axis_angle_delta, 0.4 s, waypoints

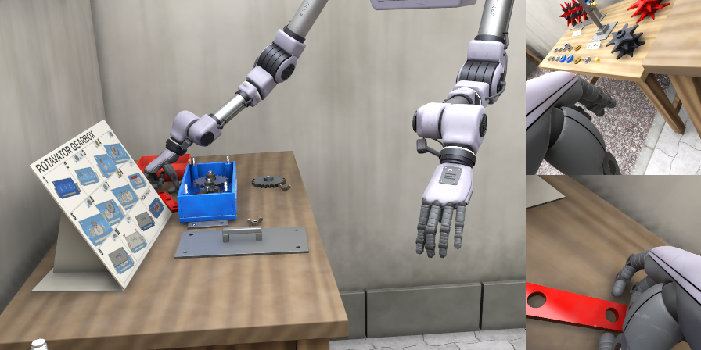R 421 -628 817, 8 12 -99, 63 -77 -4, 25, tips 16 19 108, 23 74 108, 5 43 73, -11 41 64, -27 38 58. L 596 243 916, 0 0 -100, -100 0 0, 96, tips 15 12 123, 26 -105 124, 5 -106 125, -16 -106 122, -40 -102 103. Base. Camera 1624 567 1369, -79 -54 -29, -55 83 -5

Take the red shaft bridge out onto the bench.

right position: -0.3 0.8 4.3; rotation: -0.20 0.09 0.98 3.4; gripper: 0.8; thumb: 0.1 0.8 -0.2; index: -0.1 -0.7 -0.2; middle: 0.0 0.0 -0.1; ring: 0.0 0.0 0.0; little: 0.0 0.0 0.0
left position: 0.0 0.0 0.0
